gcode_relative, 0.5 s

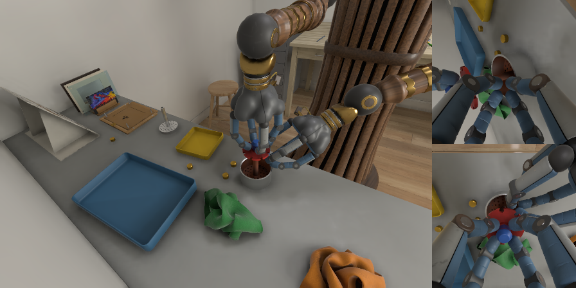R 700 0 158, 0 0 -100, 57 82 0, 28, tips 0 -24 179, 25 0 179, 0 23 180, -23 0 180. L 659 29 85, 66 -49 -57, -75 -33 -58, 15, tips 0 18 179, 17 0 179, 0 -17 179, -17 0 179. Camera 1059 283 564, -46 -60 -66, -73 68 -12

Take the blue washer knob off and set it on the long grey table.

T1 G91 G1 X0.1 Y-0.1 Z0.0 A0.0 B0.0 C0.0 S5.6
T1 M100 (thumb) 0.0 10.9 -4.8
T1 M100 (index) -15.2 0.0 -7.8
T1 M100 (middle) 0.0 -15.9 -8.3
T1 M100 (ring) 16.0 0.0 -8.4
T2 G91 G1 X2.4 Y-1.2 Z-3.3 A0.0 B0.0 C0.0 S15.3
